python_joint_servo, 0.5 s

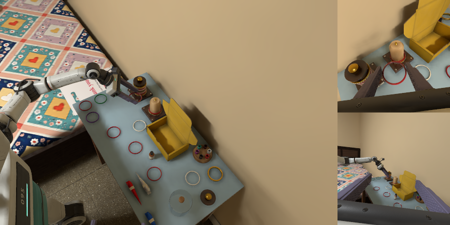R joints 24 26 25 129 -76 87 -20, 394 -165 1126, 36 93 -7, 93 -36 0, 128. L joints 26 67 -14 88 -102 58 -13, 594 478 881, 68 -18 -71, -26 -97 0, 70. Torso joints 291. Base. Camera 438 -319 1871, 24 53 -81, 94 -32 7
right.servo_j([0.416, 0.459, 0.440, 2.243, -1.318, 1.527, -0.353])
right.gripper.move(0.128)
left.servo_j([0.449, 1.170, -0.249, 1.535, -1.786, 1.006, -0.224])
left.gripper.move(0.070)
torso.move(0.291)
base.move(0.000, 0.000, 0.000)

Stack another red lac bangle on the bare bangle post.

right.servo_j([0.416, 0.459, 0.441, 2.244, -1.317, 1.527, -0.353])
left.servo_j([0.870, 0.883, -0.456, 1.280, -2.016, 1.130, -0.201])
left.gripper.move(0.068)
